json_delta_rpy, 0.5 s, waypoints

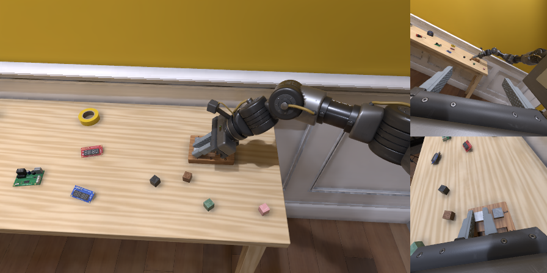R 484 -718 35, 72 0 -69, 0 -100 0, 19. L 451 115 268, 5 -100 -7, -97 -7 22, 110. Camera 444 -229 672, 3 -64 -76, -100 -5 1

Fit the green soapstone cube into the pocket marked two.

{"right": {"position": {"x": -0.3, "y": 0.3, "z": 4.6}, "rotation": {"roll": 0.0, "pitch": 0.1, "yaw": 0.4}, "grip": 0.26}, "left": {"position": {"x": 0.1, "y": 0.3, "z": 0.0}}}
